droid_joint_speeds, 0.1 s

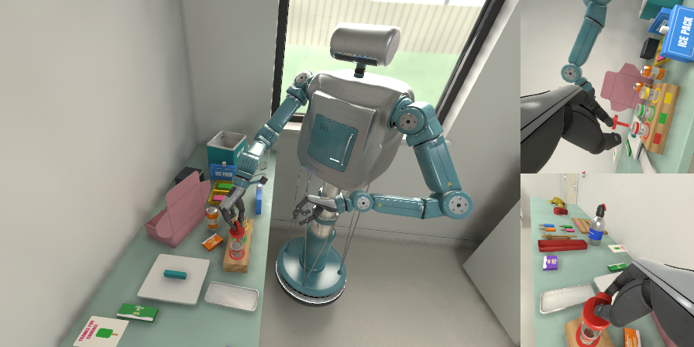R joints 46 4 -43 69 19 -59 55, 598 2 206, 4 40 -91, 100 -10 0, 0, tips 15 35 124, 16 55 125, 7 45 62. L joints 1 46 -39 123 6 -17 -4, 399 117 208, 68 -17 -71, -29 83 -48, 6, tips 15 -32 124, 16 -62 125, 6 -44 74. Torso joints 455. Base. Camera 928 489 837, -54 -62 -57, -77 64 4

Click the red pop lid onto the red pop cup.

[-0.08, -0.06, -0.02, -0.33, -0.05, 0.35, -0.06, 1.00, 0.000, 0.000, 0.000, 0.000, 0.000, 0.000, 0.000, 0.000, 0.000, 0.01, 0.00, 0.00, 0.00, 0.00, 0.00, 0.00, 0.93, 0.000, 0.000, 0.000, 0.000, 0.000, 0.000, 0.000, 0.000, 0.000, 0.000, 0.000, 0.000, 0.00]
